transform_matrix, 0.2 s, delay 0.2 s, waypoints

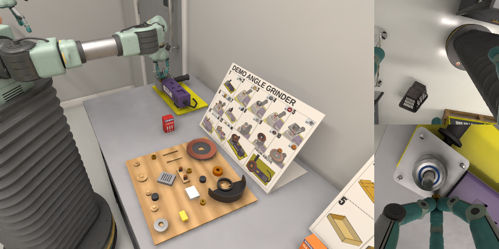R 573 -400 112, 0 -1 -100, -62 -78 0, 3, tips 0 -10 146, 8 5 146, -8 5 146. L 392 227 338, 0 0 -100, 0 -100 0, 142, tips 0 82 147, 71 -41 147, -71 -41 147. Base. Camera -449 -882 663, 75 25 -61, 32 -95 0
right matrix: 0.783 -0.621 -0.001 0.573 -0.621 -0.783 -0.005 -0.400 0.003 0.005 -1.000 0.112; gripper: 0.003; thumb: 0.000 -0.010 0.146; index: 0.008 0.005 0.146; middle: -0.008 0.005 0.146
left matrix: 1.000 0.000 -0.002 0.392 0.000 -1.000 -0.001 0.227 -0.002 0.001 -1.000 0.338; gripper: 0.142; thumb: 0.000 0.082 0.147; index: 0.071 -0.041 0.147; middle: -0.071 -0.041 0.147
base: 0.000 0.000 0.000

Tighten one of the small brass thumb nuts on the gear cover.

right matrix: 0.970 0.241 -0.002 0.572 0.241 -0.970 0.003 -0.400 -0.002 -0.003 -1.000 0.112; middle: -0.009 0.005 0.146
left matrix: 1.000 0.000 -0.001 0.391 0.000 -1.000 -0.002 0.227 -0.001 0.002 -1.000 0.338
base: 0.000 0.000 0.001
